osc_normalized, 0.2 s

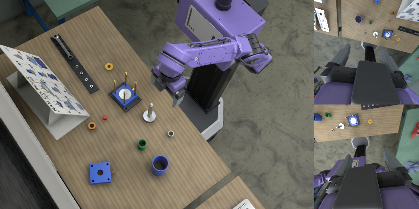R 362 -225 627, 0 0 -100, 0 -100 0, 94. L 532 186 603, 0 0 -100, 0 -100 0, 94. Base. Camera 971 515 1688, -32 -26 -91, -76 64 9

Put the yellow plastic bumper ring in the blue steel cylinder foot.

[0.000, -0.002, -0.001, 0.000, 0.000, 0.000, -1.00, 0.000, -0.002, 0.000, 0.000, 0.000, 0.000, -1.00, 0.155, -0.004, -0.102]
